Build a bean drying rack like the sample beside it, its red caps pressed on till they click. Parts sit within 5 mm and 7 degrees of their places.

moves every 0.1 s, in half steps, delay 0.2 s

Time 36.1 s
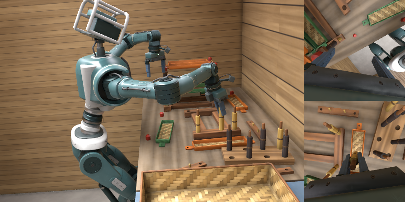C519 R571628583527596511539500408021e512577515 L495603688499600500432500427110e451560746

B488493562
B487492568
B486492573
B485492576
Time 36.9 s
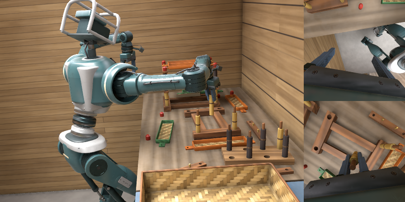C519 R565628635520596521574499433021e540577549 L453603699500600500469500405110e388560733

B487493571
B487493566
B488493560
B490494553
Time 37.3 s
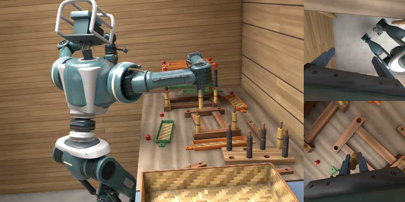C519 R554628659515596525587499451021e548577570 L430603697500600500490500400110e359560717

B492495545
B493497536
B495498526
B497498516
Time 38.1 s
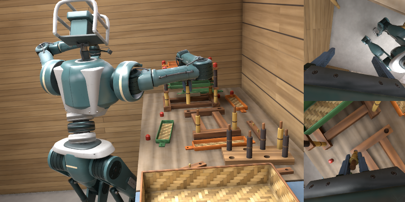C519 R542628676510596527594500466021e552577588 L414603692499600500508500400110e341560699

hold
R500516500
R499532503
R499536503
R499528503
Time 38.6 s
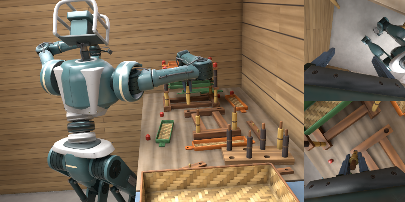C519 R542630676510596527594499466021e552578588 L413603692499600500508500400110e341560700

R498516501
hold
hold
hold
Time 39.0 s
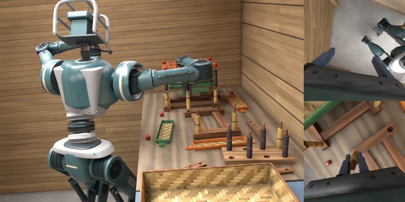C519 R542635677510596527594500466021e552579588 L413603692499600500508500400110e341560699

hold
hold
R501500502
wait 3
R500512500
R502522499498500501500
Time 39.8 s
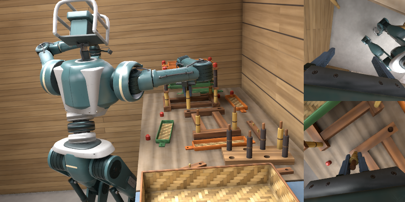C519 R542635677510596527594500466021e552579588 L413603692499600500508500400110e341560699

R502522499
R500518500
R498518501
R500522500
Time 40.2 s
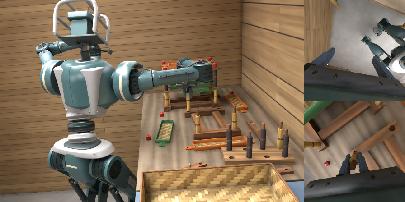C519 R542639677510596527594500466021e552580589 L413603692499600500508500400110e341560699

R500524500
R500522500
R500514500
hold
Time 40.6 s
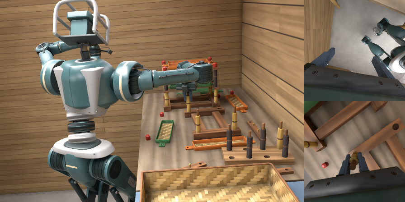C519 R542644677510596527594500466021e552582589 L413603692499600500508500400110e341560699

hold
R500502500500500500515
hold
hold
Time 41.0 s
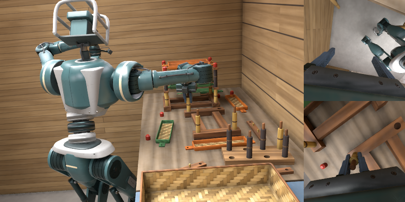C519 R542645677510596527594500466021e552582589 L413603692499600500508500400110e341560699

R500500500
hold
hold
R500486500
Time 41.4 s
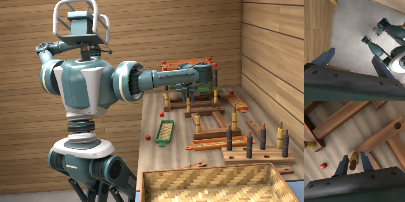C519 R542645677510596527594500466036e552582589 L413603692499600500508500400110e341560699

R500466500
R500440500500500500510
R500416500
R507416489500504500500
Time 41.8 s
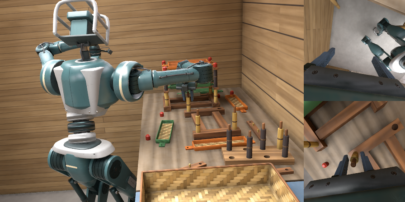C519 R542640677510596527594500466036e552581589 L413603692499600500508500400110e341560699

R520438471500510500500e500476469
R540466444500522500500e500490448
R560486415500534500500
R570498397500540500500
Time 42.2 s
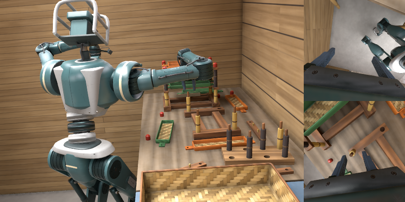C519 R547624670512596526591500458046e552576582 L413603692499600500508500400110e341560700

R574502392500540500500
R574502392500540500500
R574504392500542500500
R572504390498542501500
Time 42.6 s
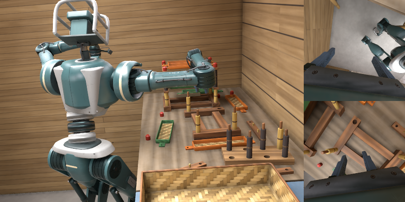C519 R563624647520596522574500433046e549581560 L413603692499600500508500400110e341560700

R572502390497542499500
R574502392499542498500e468522442
R574502392500542500500e470524448
R572502390500542500500e471518454
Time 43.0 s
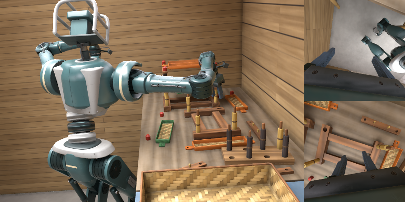C519 R579624623526596514548500413046e542586544 L413603692499600500508500400110e341560699

R571502391499540498500e475512464
R571500391499540498500e481510474
R572500390500542500500e485508481
R572502390498542501500e490504488
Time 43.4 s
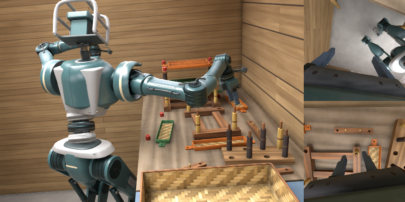C519 R595624598529596505519500402046e536589536 L413603692499600500508500400110e341560699

R571502391499542498500e493504493
R569502392499542498500
R571502391499540498500
R570502397499538498500
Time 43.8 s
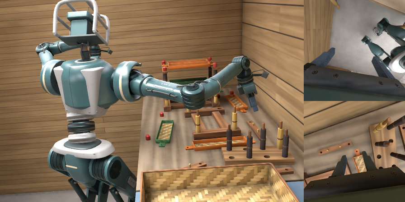C519 R610625574528596496486500401046e535590534 L413602692499600500508500400110e341560699

R564500403499538498500
R552500422497530499500
R536500449499520498500
R521500473499512498500
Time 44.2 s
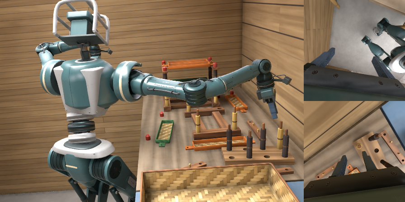C519 R623625554526596489462500408046e537588537 L413603692499600500508500400110e341560699

R509498492
hold
hold
hold
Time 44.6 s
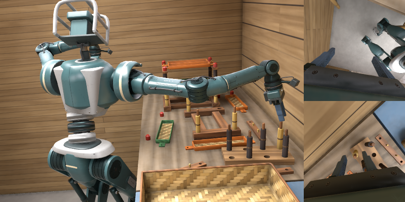C519 R627625549526596486455499411046e540586541 L413603692499600500508500400110e341560699

hold
R500514500
R500532500e495508496
R500550500e494514494
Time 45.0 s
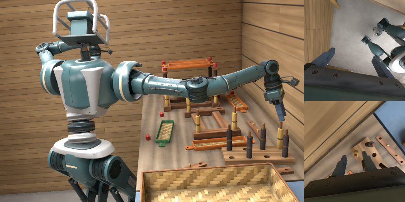C519 R627625549526596486455499411046e540586541 L413603692499600500508500400110e341560699

R500564500
R499564498
R499552498
R500536500
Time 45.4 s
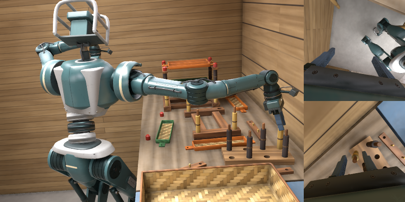C519 R626639549526596486455499411046e539588540 L413603692499600500508500400110e341560699

R500522500
R500510500
hold
R500500500499500498500
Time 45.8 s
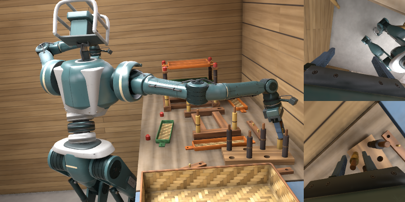C519 R626645548526596486455499411046e539588540 L413603692499600500508500400110e341560699

hold
hold
R501500502500500500460
R501500502500500500460
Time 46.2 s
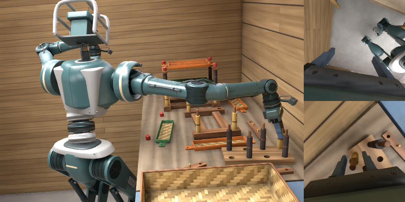C519 R626645548527595486455499411046e539588539 L413603692499600500508500400110e341560699

R500500500500500500460
hold
hold
hold
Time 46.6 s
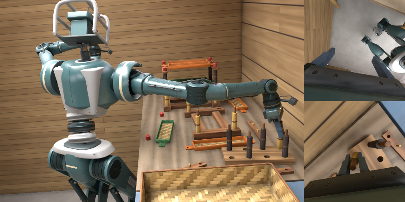C519 R627645548527595486455499411021e539588539 L413603692499600500508500400110e341560699

R500496500
R500478500
R499458503
R496448512500510500500
R490450525500524500500
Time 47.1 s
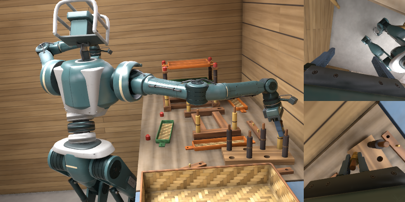C519 R627641549527595486455499411021e539588539 L414603692499600500508500400110e341560699

R483470548500542500500
R476490567500558500500
R473498574500566500500
R472500575500570500500
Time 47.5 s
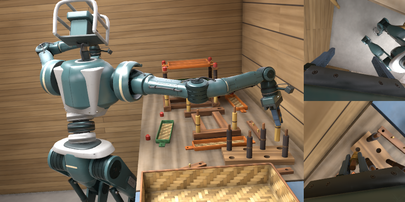C519 R624633557523595480435500424021e541586543 L413603692499600500508500400110e341560699

R471502578501570502500
R471502578501568502500
R471502578500568500500
R472500579500568500500e519488564
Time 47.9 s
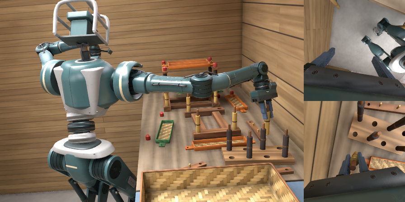C519 R617633573509595471406499467021e547584555 L413603692499600500508500400110e341560699

R472500579500568500500e517486568
R470502580500568500500e513490565
R471502582502568499500e509492563
R471500582501568497500
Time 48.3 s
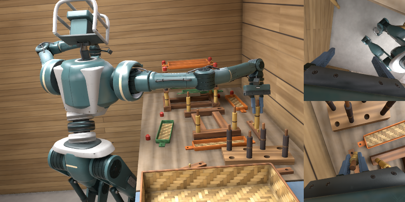C519 R611633591494595470402500518021e551581569 L413602692499600500508500400110e341560700

R471498582500570500500
R471502582500570500500
R474502583500568500500
R474500583500568500500
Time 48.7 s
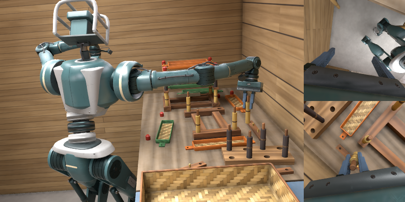C519 R605634609480595477424500565021e552581583 L413602692499600500508500400110e341560700

R474500585500568500500
R475502584500568500500
R475502584500568500500
R475502584500568500500
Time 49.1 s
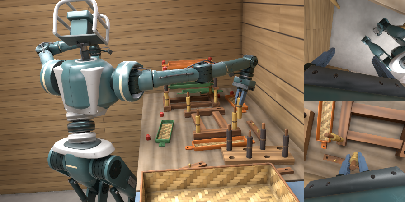C519 R599634628472595490467501594021e551582593 L413603692499600500508500400110e341560700

R476500586500568500500
R477500583500568500500
R479502582500568500500
R480502584500570500500
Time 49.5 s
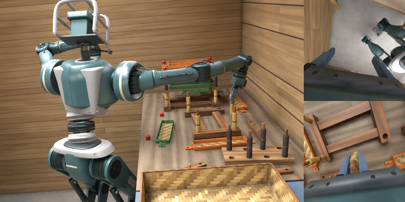C519 R594634645470595503512501599021e551582597 L413603692499600500508500400110e341560700

R480500584500570500500
R479500582502568499500
R483500577502564499500
R486500568500558500500
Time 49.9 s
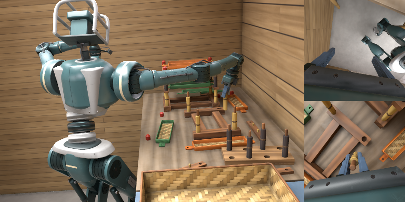C519 R589635665477596519565501576021e550583600 L413603692499600500508500400110e341560700

R489500550500542500500
R492500531500526500500e496490512
R497500514500514500500
hold
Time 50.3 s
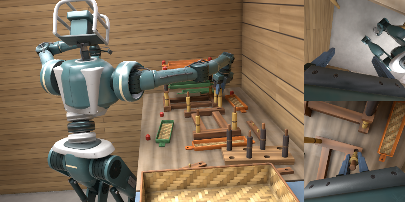C519 R586635678486596526587500549021e549583603 L413603692499600500508500400110e341560700

hold
hold
R503512498
R503524498
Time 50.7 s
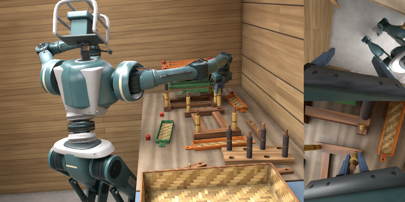C519 R585635680488596526590500543021e549582603 L413603692499600500508500400110e341560700

R502524499501500502500
R500518500
R500518500
R500522500
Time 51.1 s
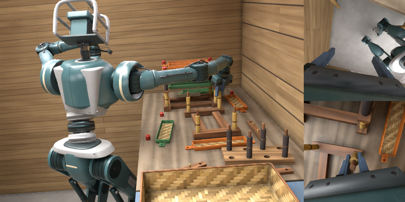C519 R586640679487595527590500543021e549584603 L413603692499600500508500400110e341560700

R500524500
R500522500
R500514500
hold
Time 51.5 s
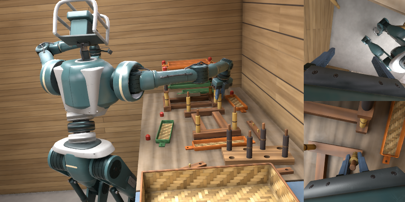C519 R586645679487595527590500543021e549586604 L413603692499600500508500400110e341560700

hold
R500502500500500500515
hold
hold
hold
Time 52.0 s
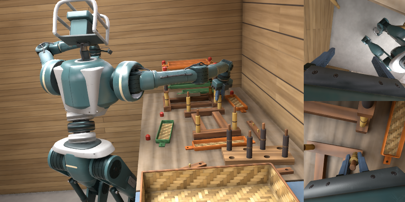C519 R586645679487595527590500543026e549586604 L413603692499600500508500400110e341560700

R500498500
hold
R500486500
R500466500
R500442500
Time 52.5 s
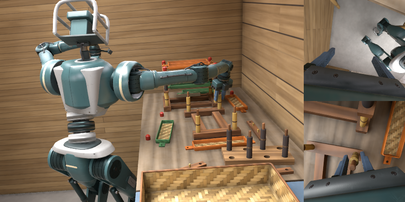C519 R586645679487595527590500543036e549586604 L413603692499600500508500400110e341560700

R500422500
R503426493497500499514
R508454483497502499500
R519486462496508498500
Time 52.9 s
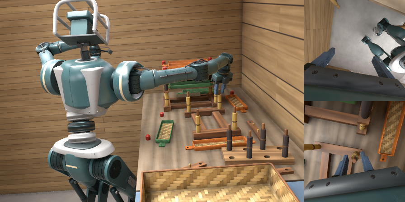C519 R586631679487595527590500543036e549580603 L413603692499600500508500400110e341560700

R533512432491514496500
R543526411489516498500
R546532405489516498500
R545536403488518496500
